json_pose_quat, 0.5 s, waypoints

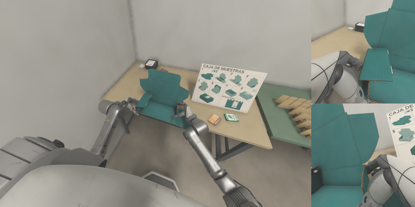R 622 49 817, 19 82 -53, 96 -5 27, 102, tips 9 -8 133, 25 110 136, 7 111 135, -12 111 132. L 522 303 845, 25 -61 -76, -89 -45 6, 99, tips 9 6 134, 24 -109 136, 7 -108 135, -11 -109 131. Base. Camera 124 26 1439, 61 22 -76, 33 -94 0
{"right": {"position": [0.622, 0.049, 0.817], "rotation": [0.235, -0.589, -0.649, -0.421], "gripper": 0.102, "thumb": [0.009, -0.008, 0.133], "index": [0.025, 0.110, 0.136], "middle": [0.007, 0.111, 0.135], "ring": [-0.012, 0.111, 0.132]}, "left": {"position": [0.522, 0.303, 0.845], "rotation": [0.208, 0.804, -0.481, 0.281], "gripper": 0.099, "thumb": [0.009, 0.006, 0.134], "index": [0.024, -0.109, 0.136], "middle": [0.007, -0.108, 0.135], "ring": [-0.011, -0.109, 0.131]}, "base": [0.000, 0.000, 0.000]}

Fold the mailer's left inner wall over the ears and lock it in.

{"right": {"position": [0.624, 0.050, 0.811], "rotation": [0.224, -0.584, -0.654, -0.427], "gripper": 0.086, "thumb": [0.010, -0.004, 0.134], "index": [0.025, 0.107, 0.136]}, "left": {"position": [0.554, 0.287, 0.854], "rotation": [0.214, 0.755, -0.531, 0.320], "index": [0.026, -0.109, 0.135], "middle": [0.007, -0.109, 0.135]}}
